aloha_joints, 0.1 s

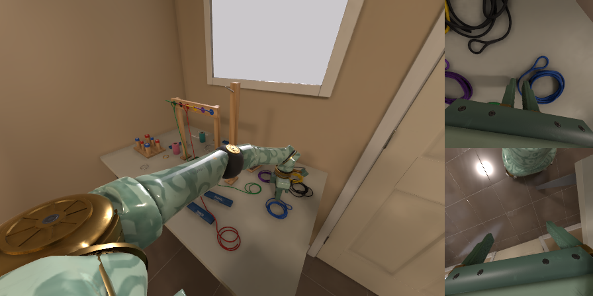R joints 93 46 -88 122 -130 110 -139, 412 -173 128, 0 0 -100, 0 100 0, 110. L joints 91 17 -105 34 -105 88 -67, 652 249 23, -2 -1 -100, -84 -54 2, 14. Torso joints 285. Base. Head 48 30. Camera 149 67 545, 58 64 -50, 74 -67 0
[1.587, 0.289, -1.838, 0.591, -1.829, 1.542, -1.161, 0.13, 1.628, 0.803, -1.539, 2.137, -2.277, 1.913, -2.426, 1.00, 0.285, 0.000, 0.000, 0.000, 0.830, 0.523]

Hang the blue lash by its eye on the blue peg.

[1.570, 0.274, -1.834, 0.558, -1.825, 1.531, -1.177, 0.13, 1.628, 0.803, -1.539, 2.137, -2.277, 1.914, -2.425, 1.00, 0.285, 0.000, 0.000, 0.000, 0.829, 0.523]
